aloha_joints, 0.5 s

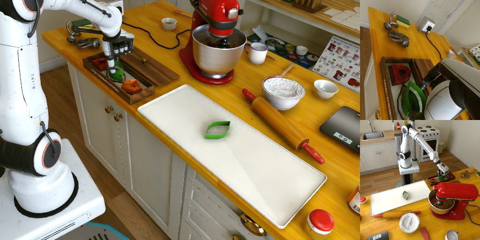R joints -39 9 115 15 24 -36, 481 406 979, 1 0 -100, 62 78 1, 38, tips 22 26 176, 22 108 178, 9 63 91, -14 59 82, -31 58 74. Torso joints 501. Base. Camera 39 -600 1649, 47 58 -67, 81 -58 6
[-0.683, 0.149, 2.012, 0.266, 0.417, -0.632, 0.28, 0.022, 0.026, 0.176, 0.022, 0.108, 0.178, 0.009, 0.063, 0.091, -0.014, 0.059, 0.082, -0.031, 0.058, 0.074, 0.501, 0.000, 0.000, 0.000]

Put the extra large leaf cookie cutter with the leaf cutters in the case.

[-0.684, 0.184, 2.039, 0.333, 0.348, -0.662, 0.17, 0.022, 0.032, 0.175, 0.022, 0.101, 0.177, 0.009, 0.063, 0.091, -0.015, 0.060, 0.082, -0.030, 0.058, 0.074, 0.501, 0.000, 0.000, 0.000]
